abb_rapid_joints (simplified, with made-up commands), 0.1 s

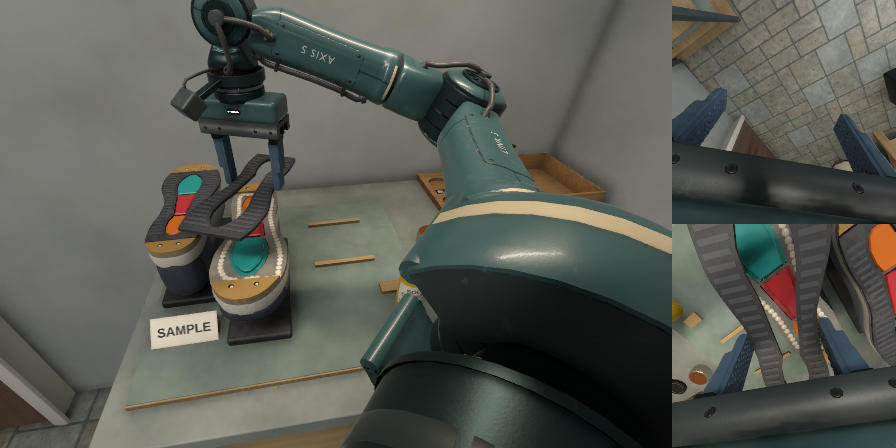R joints 100 68 -78 100 -82 110 -77, 427 -365 227, 0 0 -100, 93 36 0, 66. L joints -35 135 47 93 126 -90 34, 451 284 291, 0 0 -100, 0 100 0, 110. Torso joints 379. Base. Head -56 37. Camera 78 -72 471, 45 -66 -60, -83 -56 0
T_ROB_R: MoveAbsJ [99.6,67.5,-77.9,100.5,-82.5,109.9,-76.7], v10, fine, tool0;
T_ROB_R: g_MoveTo 66.4;
T_ROB_L: MoveAbsJ [-34.6,135.3,47.0,93.0,125.8,-90.3,33.8], v10, fine, tool0;
T_ROB_L: g_MoveTo 110.0;
Set_torso [379.2];
Set_base [0.0,0.0,0.0];
Set_head [-55.8,37.1];

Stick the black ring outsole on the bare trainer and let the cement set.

T_ROB_R: MoveAbsJ [97.8,67.5,-80.3,102.2,-83.5,105.4,-91.4], v200, fine, tool0;
T_ROB_R: g_MoveTo 63.4;
Set_base [0.1,0.1,0.0];
Set_head [-55.7,37.1];
